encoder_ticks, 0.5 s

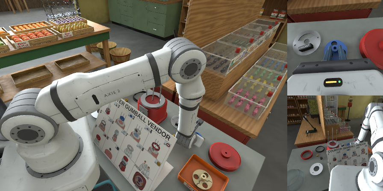R joints 10 68 104 -38 -42 6, 675 -10 30, 68 30 -67, 40 -92 -1, 20. Torso joints 599. Base. Camera 191 -361 722, 34 70 -63, 91 -42 2
2157,2826,3236,1618,1565,2121,20,599,0,0,2048

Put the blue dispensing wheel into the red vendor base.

2136,2735,3311,1640,1580,2131,0,599,0,0,2048
